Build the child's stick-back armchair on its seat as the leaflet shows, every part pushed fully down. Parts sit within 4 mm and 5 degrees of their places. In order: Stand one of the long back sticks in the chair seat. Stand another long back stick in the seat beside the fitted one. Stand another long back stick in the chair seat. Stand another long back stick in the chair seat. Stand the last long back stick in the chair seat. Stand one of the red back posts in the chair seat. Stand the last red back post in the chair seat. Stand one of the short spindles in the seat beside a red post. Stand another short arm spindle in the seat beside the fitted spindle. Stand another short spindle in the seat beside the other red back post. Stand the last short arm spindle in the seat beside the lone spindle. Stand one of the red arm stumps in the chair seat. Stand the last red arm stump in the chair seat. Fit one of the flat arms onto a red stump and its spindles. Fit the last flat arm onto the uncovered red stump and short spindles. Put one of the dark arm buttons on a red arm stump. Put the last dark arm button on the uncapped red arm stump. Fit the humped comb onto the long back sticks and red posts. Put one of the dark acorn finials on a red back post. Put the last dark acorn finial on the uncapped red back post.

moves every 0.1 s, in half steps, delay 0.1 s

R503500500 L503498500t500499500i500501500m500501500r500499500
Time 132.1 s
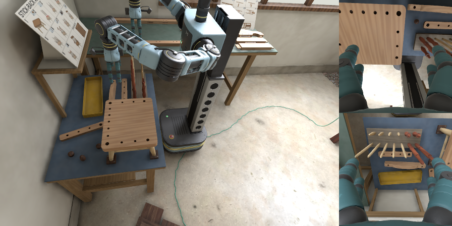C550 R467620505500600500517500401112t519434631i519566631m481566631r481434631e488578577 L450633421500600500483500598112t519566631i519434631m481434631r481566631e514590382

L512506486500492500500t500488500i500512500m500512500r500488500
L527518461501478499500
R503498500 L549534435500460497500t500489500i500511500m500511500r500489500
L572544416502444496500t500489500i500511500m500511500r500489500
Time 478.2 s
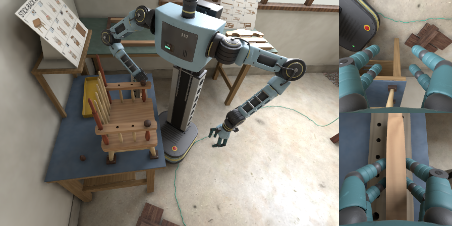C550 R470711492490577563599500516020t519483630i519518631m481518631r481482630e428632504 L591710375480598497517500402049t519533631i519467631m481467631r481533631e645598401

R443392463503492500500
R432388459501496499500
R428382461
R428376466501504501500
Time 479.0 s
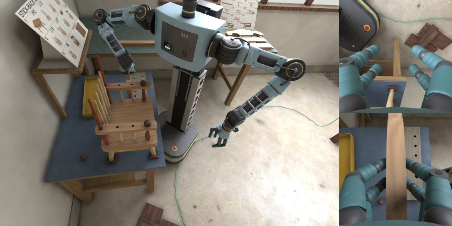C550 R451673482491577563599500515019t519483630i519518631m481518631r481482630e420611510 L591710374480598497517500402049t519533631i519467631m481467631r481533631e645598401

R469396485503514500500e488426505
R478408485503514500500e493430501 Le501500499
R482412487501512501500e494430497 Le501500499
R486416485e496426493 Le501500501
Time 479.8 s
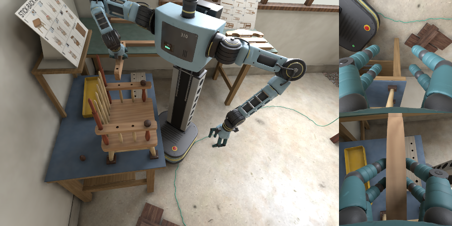C550 R444642476497577564600499506019t519483630i519518631m481518631r481482630e418587511 L591710375480598497517500402049t519533631i519467631m481467631r481533631e645598400

R495370453501446501500e522364444
R501366442501438501500e537358440
R507370431501434499500e549366441
R510374423500432500500e560378444
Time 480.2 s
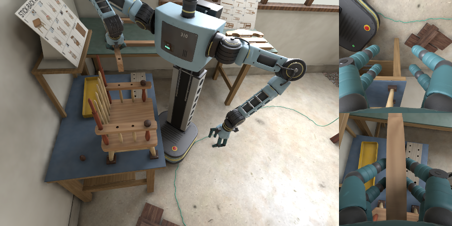C550 R442622468478577560594500534019t519483630i519518631m481518631r481482630e421567504 L590710374480598497517500402049t519533631i519467631m481467631r481533631e645597400

R512382413500428500500e563394444
R515390404500426500500e564410446
R518398396500424500500e559428445
R518406390500422500500e554442450
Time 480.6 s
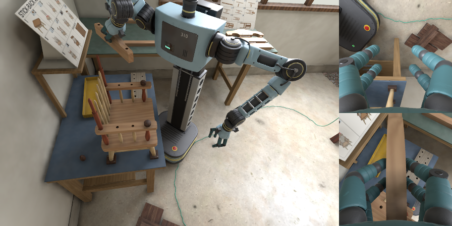C550 R444603454457577547573499568019t519483630i519518631m481518631r481482630e430549495 L591710374480598497517500402049t519533631i519467631m481467631r481533631e645597400

R520412386500420500500e548456455
R520420386500418500500e538468459
R519428389500418500500e527480464
R519434392497416500500e515488469
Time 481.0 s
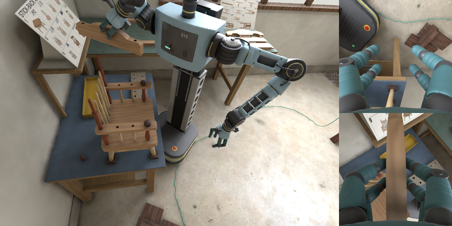C550 R447589435441577525537498593019t519483630i519518631m481518631r481482630e439540487 L591710374480598497517500402049t519533631i519467631m481467631r481533631e645598400

R518440396497416500500e508496476
R516444397497416500500t500522490m500467481e499502482
R515448401497418500500e493506484
R512450404497418500500e488510490
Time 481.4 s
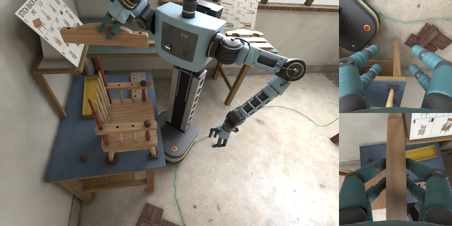C550 R449580417436577496492498600019t519483630i519518631m481518631r481482630e441539482 L591710374480598497517500402049t519533631i519467631m481467631r481533631e645597400

R510454408497418500500
R506456410497416500500
R500464415497418500500
R490472419496422501500
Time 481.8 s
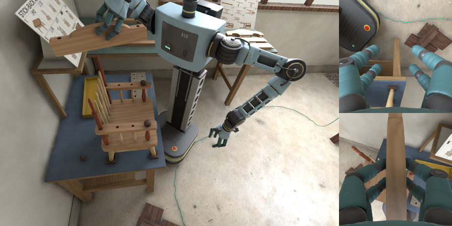C550 R451573401445577469449498586019t519483630i519518631m481518631r481482630e439540480 L591710374480598497517500402049t519533631i519467631m481467631r481533631e645597400

R481490430496426501500
R470508441496428501500
R460528460496428498500
R451544480496424498500
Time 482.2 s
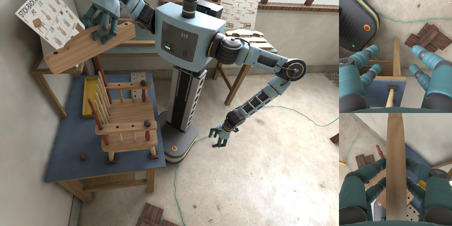C550 R449572388462577449419498558019t519483630i519518631m481518631r481482630e433547480 L591710374479598497517500402049t519533631i519467631m481467631r481533631e645597400

R448556497496422498500
R447562508497420500500
R454564513497422500500
R463562516497424500500
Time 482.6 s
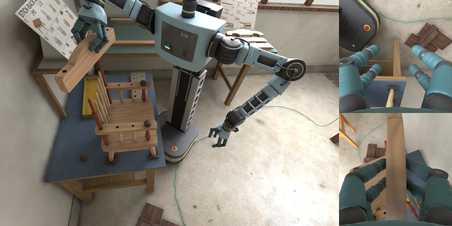C550 R441581387488577437402499518019t519483630i519518631m481518631r481482630e422560488 L591710374480598497517500402049t519533631i519467631m481467631r481533631e645597400

R474560513497440500500
R484558509499462499500
R493544507
R498524504
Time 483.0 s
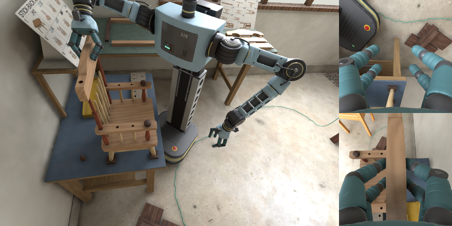C550 R438592388508577436401499486019t519483630i519518631m481518631r481482630e417572494 L590710374480598497517500402049t519533631i519467631m481467631r481533631e645597400

hold
hold
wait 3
R501496504
Rt500521491
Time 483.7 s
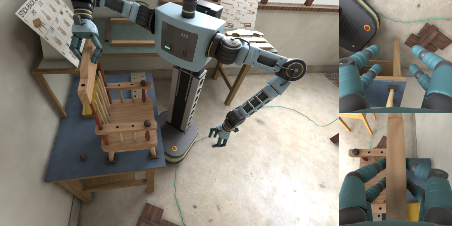C550 R437594388509577436401499485019t519483630i519518631m481518631r481482630e417574495 L591710374480598497517500402049t519533631i519467631m481467631r481533631e645597400

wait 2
R503500503499500501500
R504504504
R504506504
R504508504500500503500
R503506503
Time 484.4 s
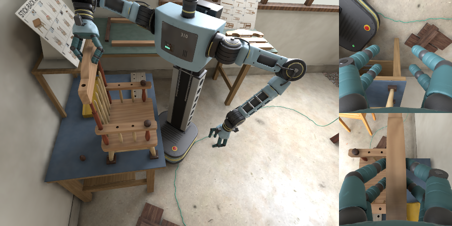C550 R438595388509576436401498485020t519483630i519518631m481518631r481482630e417574495 L591710374480598497517500402049t519533631i519467631m481467631r481533631e645597400

R501506504
R501506504
R501506504
R501506504
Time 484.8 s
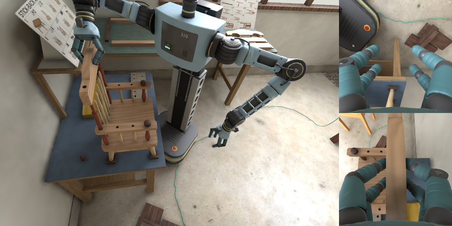C550 R438596388508577436401497485020t519483630i519518631m481518631r481482630e417574496 L591710374480598497517500402049t519533631i519467631m481467631r481533631e645597400

R500504503
R500504503
R500504503
R503504503
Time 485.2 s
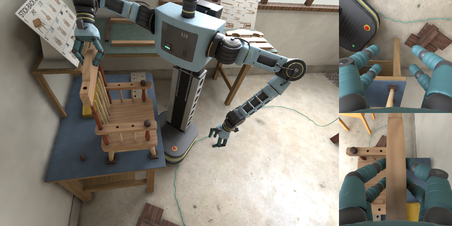C550 R438598388508577436401498485020t519483630i519518631m481518631r481482630e417575496 L591710374480598497517500402049t519533631i519467631m481467631r481533631e645597400

R503504503
hold
R501500504
hold
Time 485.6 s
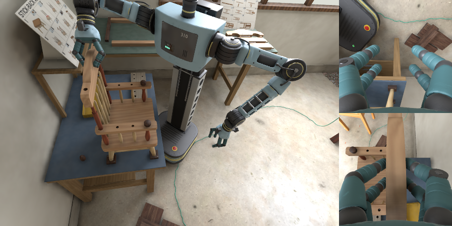C550 R438599388508577436401497485020t519483630i519518631m481518631r481482630e417575496 L591710374480598497517500402049t519533631i519467631m481467631r481533631e645597400

hold
hold
R500502503
R500510503500502497500
R500526503e500504506
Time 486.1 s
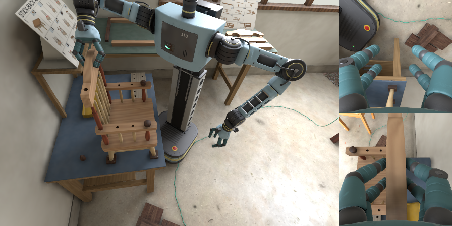C550 R438599388508577436401498485020t519483630i519518631m481518631r481482630e417575496 L591710374480598497517500402049t519533631i519467631m481467631r481533631e645597400

R500540503e498510507
R500550503e498512507
R501550504e497516506
R501538504e498510504
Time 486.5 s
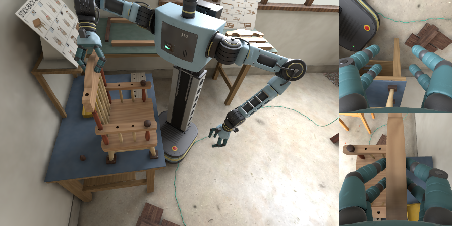C550 R438606388508577436401499486020t519483630i519518631m481518631r481482630e416577497 L591710374480598497517500402049t519533631i519467631m481467631r481533631e645597400

R501522504
R501510504
R500506503
R500504503
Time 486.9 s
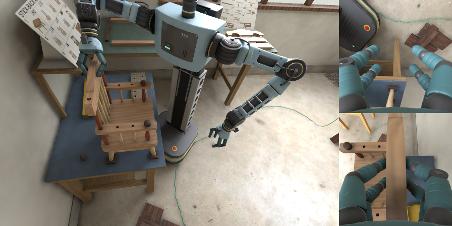C550 R438611388508577436401499486020t519483630i519518631m481518631r481482630e416578498 L591710374480598497517500402049t519533631i519467631m481467631r481533631e645597400

R500504503
R501504504
R503504503
R503506503
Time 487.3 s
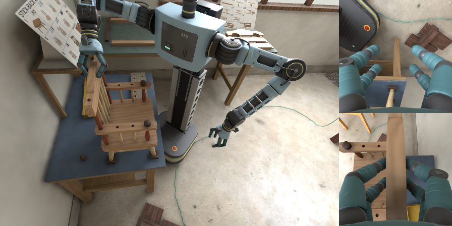C550 R438612388508577436401499486020t519483630i519518631m481518631r481482630e416579498 L591710374480598497517500402049t519533631i519467631m481467631r481533631e645597400

R501506501
R500506503t500521492i500465480m500466480r500532482
R500508503
R501508504
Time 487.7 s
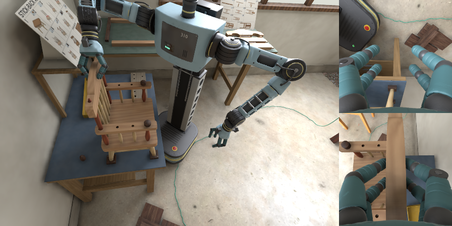C550 R438613388508577436401499486020t519483631i519518631m481518631r481482630e416579498 L591710374480598497517500402049t519533631i519467631m481467631r481533631e645597400

R501508504
hold
hold
hold
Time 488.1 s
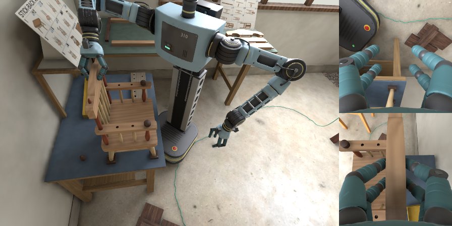C550 R438615388508577436401499486020t519483631i519518631m481518631r481482630e416580498 L591710374480598497517500402049t519533631i519467631m481467631r481533631e645597400

R501500501t500516494i500473487m500474487r500525488
Rt500506499i500490497m500490497r500509497
Rt500499500i500501500m500501500r500499500
Rt500497500i500503500m500503500r500497500
Rt500495500i500505500m500505500r500495500
Rt500486500i500513500m500514500r500486500
R500500503m500512500r500488500
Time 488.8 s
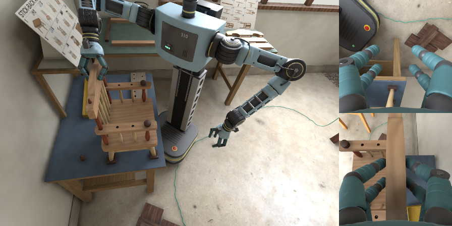C550 R438615388508577436401499486027t519479631i519522631m481521631r481479631e416580498 L591710374480598497517500402049t519533631i519467631m481467631r481533631e645597400

Rt500492500i500508500m500508500r500492500
hold
hold
R501494504
R500474508t500501500
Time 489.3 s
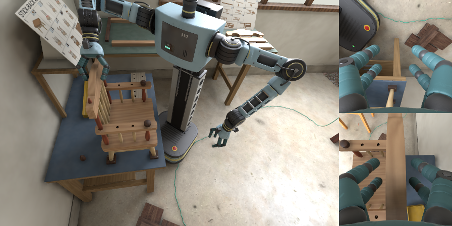C550 R438615388508577436401499486049t519467632i519532631m481532631r481468631e416580498 L591710374480598497517500402049t519533631i519467631m481467631r481533631e645598400

R499450517
R498428521
R498416527t500499500i500501500m500501500r500499500
R490416534501498501500
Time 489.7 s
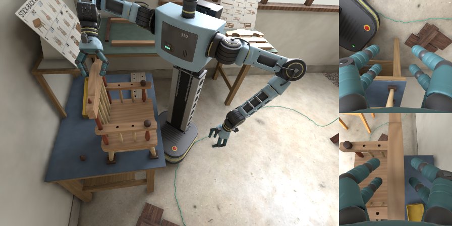C550 R438609390508577436401499486048t519468632i519532631m481532631r481468631e416579499 L591710374480598497517500402049t519533631i519467631m481467631r481533631e645597400

R480422549503494500500
R465432574506490500500
R451446597508486500500
R445462617510484502500
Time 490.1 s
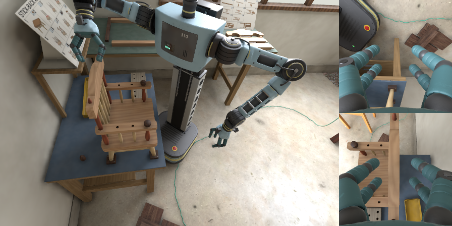C550 R435596397509577437401499483050t519467632i519533631m481533631r481467631e417578503 L591710374479598497517500402049t519533631i519467631m481467631r481533631e645598400

R449480627511484503500
R456504629511484503500
R466528625511484503500
R478558617513484502500
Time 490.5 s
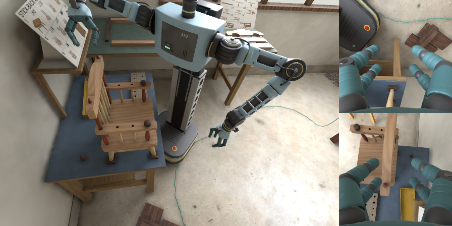C550 R427591416513580442403498475050t519467632i519533631m481533631r481467631e420584516 L591710375480598497517500402049t519533631i519467631m481467631r481533631e645597400

R489582606513482502500
R501602592514482503500e546562570
R509616580514482503500e550560565
R515624566513484505500e549556553
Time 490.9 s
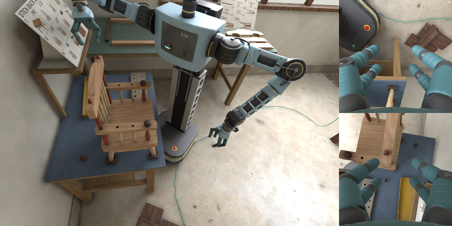C550 R424603434517584448406498466050t519467632i519533631m481533631r481467631e427593529 L591710375480598497517500402049t519533631i519467631m481467631r481533631e645598400

R519628553511484503500
R524632543511484503500
R524634538511482503500
R524634532513482505500e536518530
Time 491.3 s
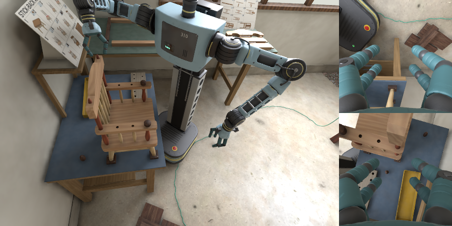C550 R426624444520587455409498458050t519467632i519533631m481533631r481467631e435602538 L591710375480598496517500401049t519533631i519467631m481467631r481533631e645597400

R525634526511482506500e528512521
R526634522511484506500e519506515
R526636519510484505500e508496506
R525636518510484505500e497490500
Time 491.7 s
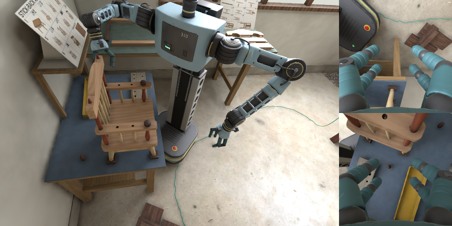C550 R430646448521590462414499448050t519467632i519533631m481533631r481467631e440604542 L591710375480598496517500402049t519533631i519467631m481467631r481533631e645597400

R522636515508484506500e481476488
R521638513510484507500e461464473
R521638511510484507500e444460454
R519638509e436466440
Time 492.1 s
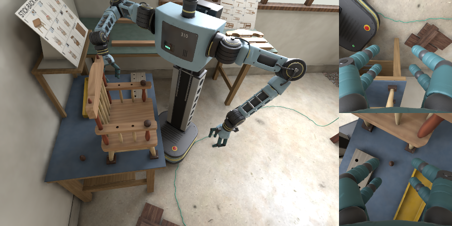C550 R434669451522593469419500441050t519467632i519533631m481533631r481467631e438601540 L591710375480598496517500402049t519533631i519467631m481467631r481533631e645597400

R520638506e435482430
R518638505500498503500
R517638503
R514636500
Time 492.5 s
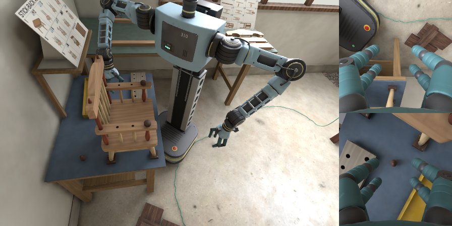C550 R437692452522594474423500437050t519467632i519533631m481533631r481467631e427597529 L591710375480598496517500402049t519533631i519467631m481467631r481533631e645597400

R513630499
R510610496e472548423
R506586495
R504552496
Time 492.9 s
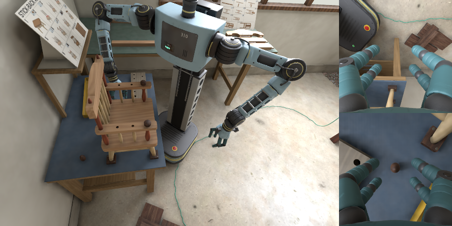C550 R439714452521594474423500436050t519467632i519533631m481533631r481467631e420603515 L591710375480598497517500402049t519533631i519467631m481467631r481533631e645597400

hold
hold
R500500500500500500500
hold
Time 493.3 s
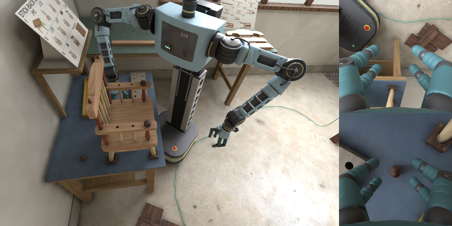C550 R440721452521594473423499437050t519467632i519533631m481533631r481467631e419607510 L591710374480598497517500402049t519533631i519467631m481467631r481533631e645597400

hold
hold
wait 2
R501516499
R503534497
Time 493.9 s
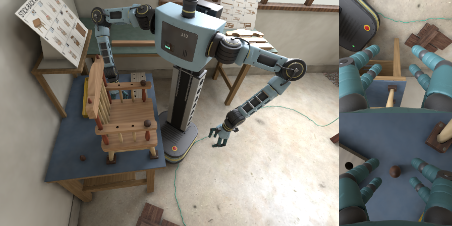C550 R440721451521594473423499436050t519467632i519533631m481533631r481467631e419607510 L591710375480598497517500402049t519533631i519467631m481467631r481533631e645597400

R504550496
R504554496
R504550496
R503544497e505534479
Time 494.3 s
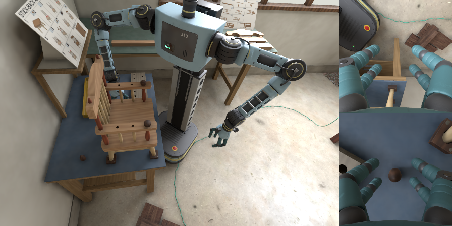C550 R440727451522594473423500436050t519467632i519533631m481533631r481467631e418611505 L591710374480598497517500402049t519533631i519467631m481467631r481533631e645597400

R504530499
R503516500
hold
Rt500505500i500495500m500495500r500505500
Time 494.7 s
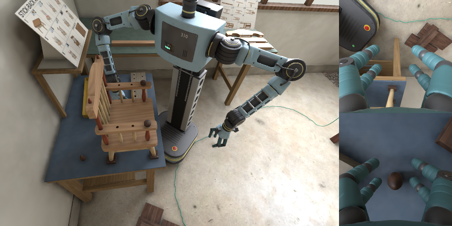C550 R441733450522594473423500436050t519467632i519533631m481533631r481467631e419616502 L591710374480598497517500402049t519533631i519467631m481467631r481533631e645598400

hold
Rt500506500i500495500m500495500r500505500
Rt500506500i500494500m500495500r500505500
Rt500506500i500494500m500495500r500505500
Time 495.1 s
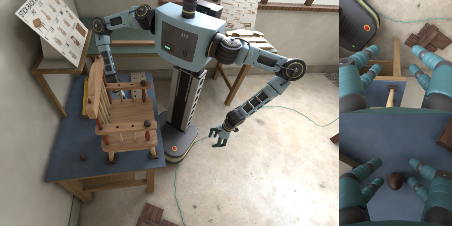C550 R441733450521594473423500436041t519472632i519529631m481529631r481471631e419616502 L591710374480598497517500402049t519533631i519467631m481467631r481533631e645598400

Rt500506500i500494500m500495500r500505500
Rt500506500i500494500m500495500r500505500
Rt500506500i500494500m500495500r500504500
Rt500506500i500494500m500495500r500504500
